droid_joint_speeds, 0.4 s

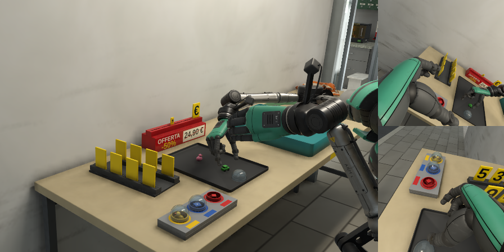R joints 76 71 -68 92 119 -64 -17, 509 -258 941, -28 36 -89, 79 62 0, 43, tips 15 7 124, 15 87 126, 6 44 74, -10 40 66, -22 39 60. L joints 59 36 -13 110 83 -77 65, 512 88 1189, -13 -89 -43, -99 11 5, 96, tips 15 12 123, 21 -106 124, 4 -106 125, -13 -107 122, -28 -104 102. Torso joints 223. Base. Camera 749 994 1480, -8 -94 -32, -100 7 5

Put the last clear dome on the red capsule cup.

[-0.20, 0.16, 0.06, -0.22, 0.32, -0.22, -0.43, 0.55, 0.000, 0.000, 0.000, 0.000, 0.000, 0.000, 0.000, 0.000, 0.000, 0.000, 0.000, 0.000, 0.000, 0.000, 0.000, 0.00, 0.00, 0.00, 0.00, 0.00, 0.00, 0.00, 0.00, 0.000, 0.000, 0.000, 0.000, 0.000, 0.000, 0.000, 0.000, 0.000, 0.000, 0.000, 0.000, 0.000, 0.000, 0.000, 0.000, 0.000, 0.000, 0.000]
